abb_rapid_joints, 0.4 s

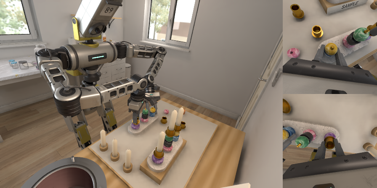R joints 77 15 -84 95 -102 94 56, 411 -4 908, 0 0 -100, 38 -92 0, 28. L joints 86 61 -117 130 -150 41 61, 410 149 869, 53 -37 -76, -58 -81 0, 34. Torso joints 410. Base. Camera 782 -468 1372, -53 70 -47, 77 63 7
T_ROB_R: MoveAbsJ [77.2,15.4,-83.6,95.2,-101.9,93.9,56.2], vmax, fine, tool0;
T_ROB_R: g_MoveTo 27.7;
T_ROB_L: MoveAbsJ [85.9,61.3,-117.3,129.9,-150.1,41.0,60.9], vmax, fine, tool0;
T_ROB_L: g_MoveTo 34.1;
Set_torso [409.9];
Set_base [0.0,0.0,0.0];

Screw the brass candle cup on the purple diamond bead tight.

T_ROB_R: MoveAbsJ [74.5,15.2,-80.3,95.4,-104.4,96.6,107.3], vmax, fine, tool0;
T_ROB_R: g_MoveTo 0.0;
T_ROB_L: MoveAbsJ [85.8,61.3,-117.3,129.9,-150.2,41.1,61.0], vmax, fine, tool0;
T_ROB_L: g_MoveTo 24.1;
